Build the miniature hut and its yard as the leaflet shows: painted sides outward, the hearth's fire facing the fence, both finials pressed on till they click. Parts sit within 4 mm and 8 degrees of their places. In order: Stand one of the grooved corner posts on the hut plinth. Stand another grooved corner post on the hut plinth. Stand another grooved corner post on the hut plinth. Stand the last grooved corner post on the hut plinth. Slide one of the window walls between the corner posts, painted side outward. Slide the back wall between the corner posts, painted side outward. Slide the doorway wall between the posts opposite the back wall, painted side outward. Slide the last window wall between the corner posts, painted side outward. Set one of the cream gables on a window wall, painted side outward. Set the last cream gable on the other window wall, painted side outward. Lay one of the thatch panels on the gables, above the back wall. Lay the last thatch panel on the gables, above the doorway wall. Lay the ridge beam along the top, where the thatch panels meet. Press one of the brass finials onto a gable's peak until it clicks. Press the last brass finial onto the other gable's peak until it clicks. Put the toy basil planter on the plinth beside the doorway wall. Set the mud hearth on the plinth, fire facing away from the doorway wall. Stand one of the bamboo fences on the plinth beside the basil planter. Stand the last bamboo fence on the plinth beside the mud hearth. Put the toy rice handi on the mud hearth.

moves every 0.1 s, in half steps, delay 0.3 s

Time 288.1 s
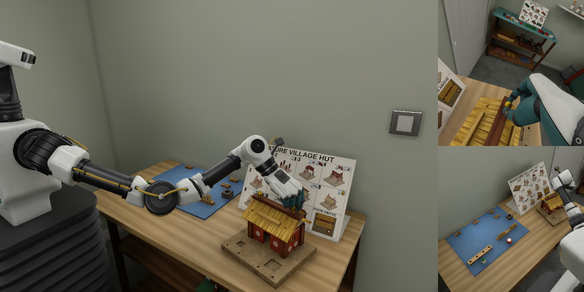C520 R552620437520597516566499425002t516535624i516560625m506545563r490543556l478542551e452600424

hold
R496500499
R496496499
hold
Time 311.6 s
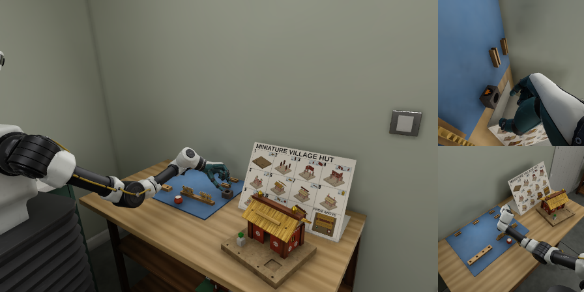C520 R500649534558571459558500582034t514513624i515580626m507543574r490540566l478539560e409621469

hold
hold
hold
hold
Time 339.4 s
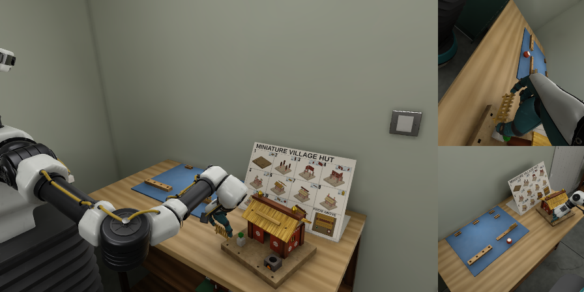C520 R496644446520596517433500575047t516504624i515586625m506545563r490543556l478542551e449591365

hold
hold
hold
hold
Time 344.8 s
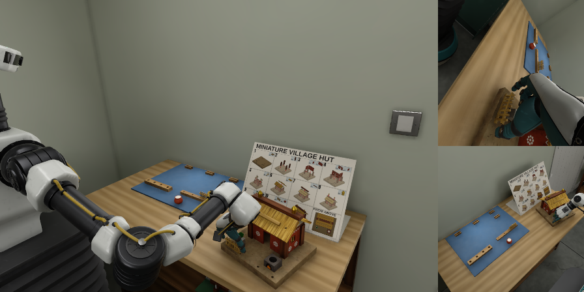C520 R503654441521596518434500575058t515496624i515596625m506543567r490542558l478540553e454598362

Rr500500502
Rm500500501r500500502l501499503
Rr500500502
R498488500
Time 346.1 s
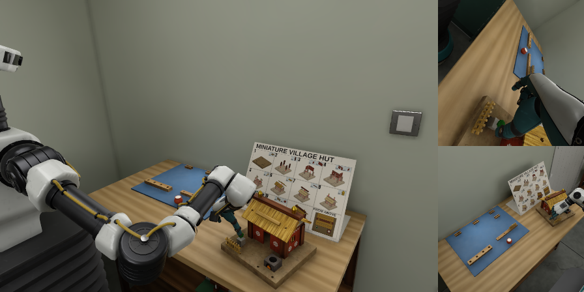C520 R500642450521596519433500574058t515497624i515597625m506543574r490540566l479539560e455597364

R461486605503492496500
R461490607505492497500
R461492605505492497500
R461494605503492496500
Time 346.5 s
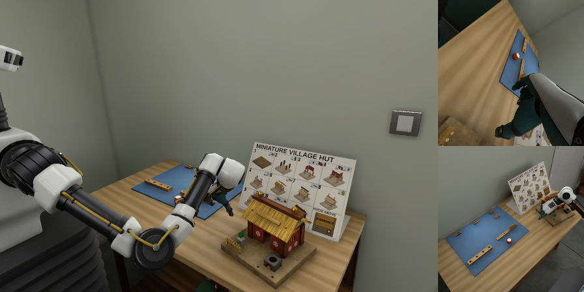C520 R493638471521595522429499570058t515497624i515597625m506543574r490540566l479539560e453614386

R461498605503494496500
R461502605503494496500
R464506603503492496500
R464510603505492497500
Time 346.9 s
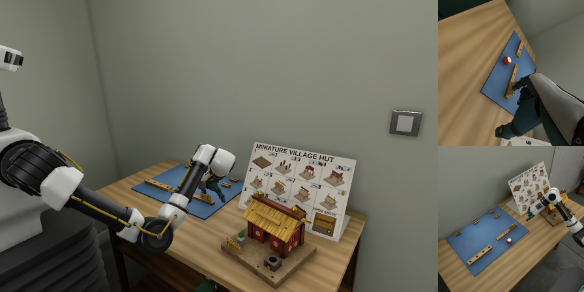C520 R486637492522594526425499566058t515497624i515597625m506543574r490540566l479539560e446622413

R465518595505492497500
R468528582503494496500
R478532557503496496500
R487532530
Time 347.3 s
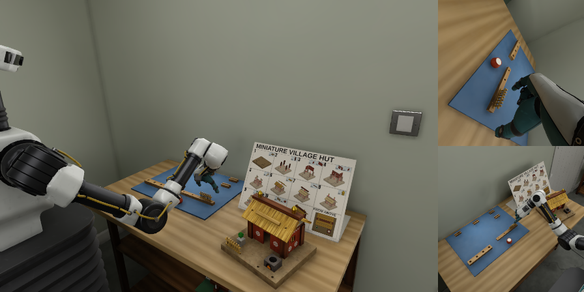C520 R479639514521593529422499562058t515497624i515597625m506543574r490540566l479539560e437621435

R494520509
R498510502
R498500500
hold
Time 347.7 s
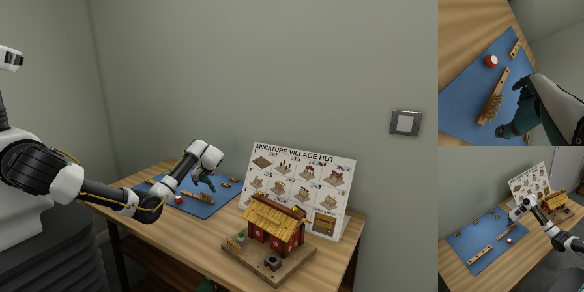C520 R476646524522593531420499560058t515497624i515597625m506543574r490540566l479539560e432619444

hold
R498512500500500498500
R498528498500498498500
R496536497
R496528497
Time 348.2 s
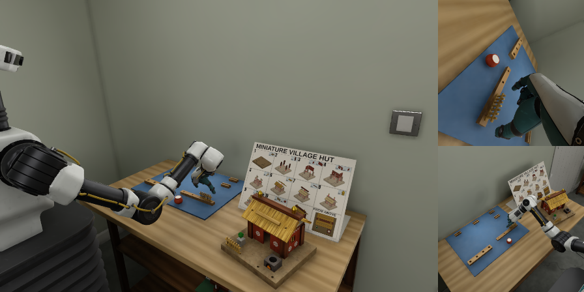C520 R476647524522592531420499560058t515497624i515597625m506543574r490540566l479539560e431620444

R496516499
hold
hold
hold
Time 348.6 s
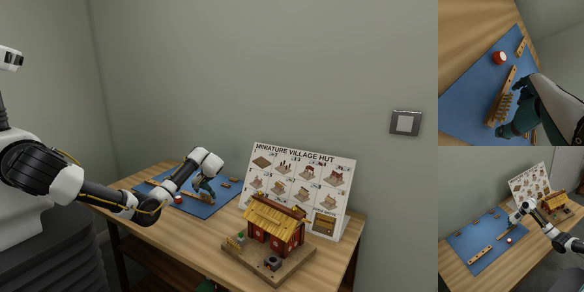C520 R476654524523592531420500559058t515497624i515597625m506543574r490540566l479539560e430621444

Rt500505500i500495500
hold
Rt500505500i500495500
Rt500505500i500495500
Rt500505500i500495500
Rt500505500i500495500
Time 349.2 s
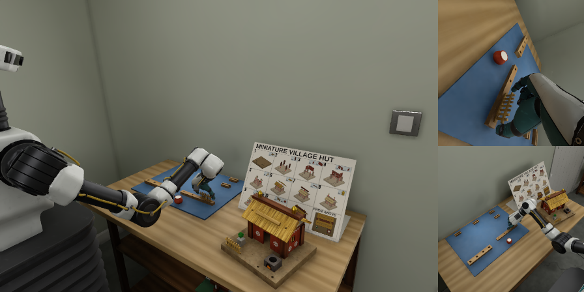C520 R476654524523592531420500559051t515502624i515592625m506543574r490540566l479539560e430621443

Rt500502500i500498500
Rt500506500i501494500m500500498r500500498l500501498
Rt500509500i501491500m500500497r500500497l501500497
Rm500500497
Rt500510500i500490500m500500497r500500497l501500497
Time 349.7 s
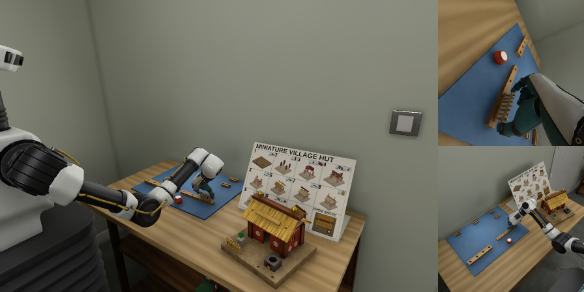C520 R476654524523592531420500559047t515504624i515589625m506543574r490540566l479539560e430621443

Rm500500497r500500497
Rm500500497l500500497
R498496500t501510500m500500497r500500497l500500498
hold
R498494500m500500497r500501497l500501498
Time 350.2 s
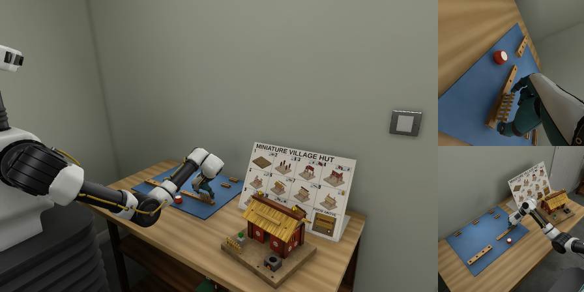C520 R476654524523592531420500559046t515505624i515588625m506544570r490540562l479539556e430621443

R498480500
R498460500m500500497l500501498
R498434500m500501498r499501499l500501499
R496412499
R496398499
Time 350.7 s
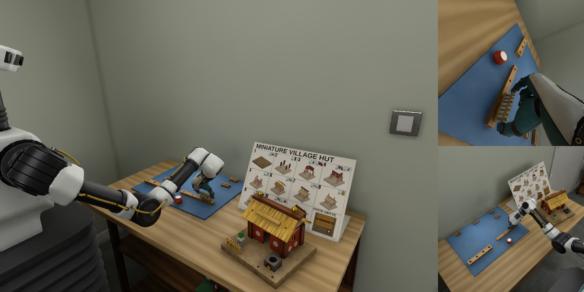C520 R476653524523592531420500559046t515505624i515588625m506544565r490541558l479540553e430621444

R498392498m500501499r500501499l500501499
R502406490
R508424479498502500500
R519444450
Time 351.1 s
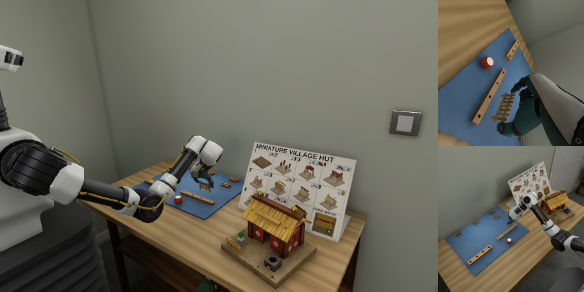C520 R476638524523592531420500559046t515505624i515588625m506545563r490541557l478541552e432617446

R531456424500504500500
R541474404500506500500
R544486396500506500500
R547494394500506500500
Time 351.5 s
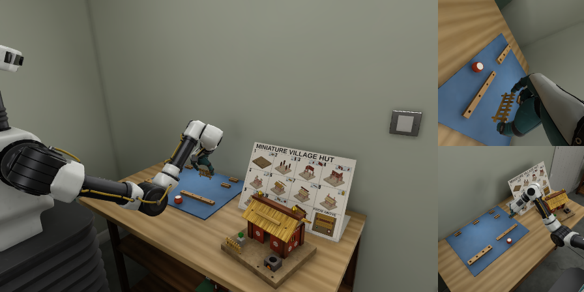C520 R478622519523592531420500560046t515505624i515588625m506545563r490542556l478542551e437613445

R547498394500506500500
R544502396500506502500
R544506396
R544510396500504500500
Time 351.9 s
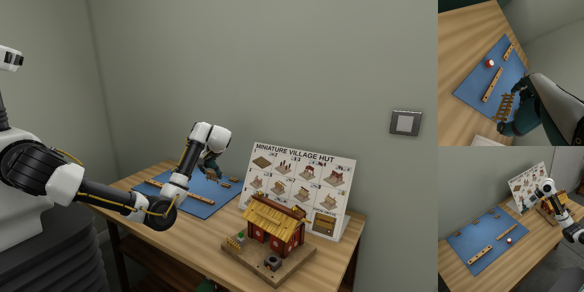C520 R487619499525592530423501563046t515505624i515588625m506545563r490542556l478542551e448615426

R544512396500506500500
R544514396500506500500
R547516394500506500500
R546520396500506500500
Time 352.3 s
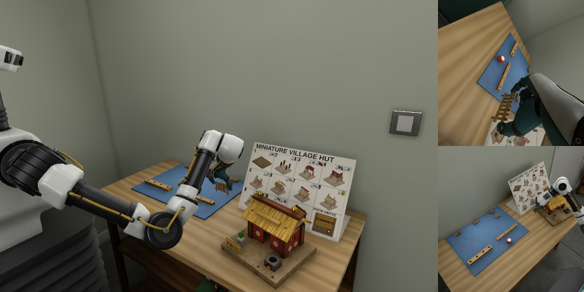C520 R497621478526592529425500566046t515505624i515588625m506545563r490542556l478542551e456612401

R544522398500506500500
R544522400500506500500
R544526398500506500500
R544530398500506500500
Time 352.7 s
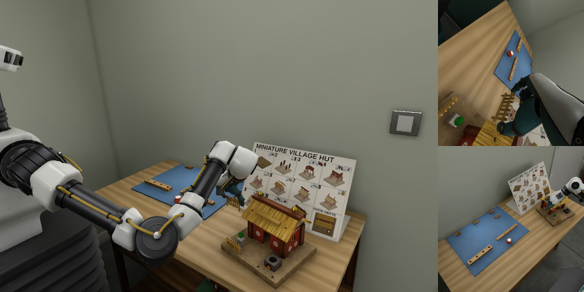C520 R506625457527592528428500569046t515505624i515588625m506545563r490542556l478542551e459600376

R544534400
R541538404498504500500
R538546407498506500500
R532552418
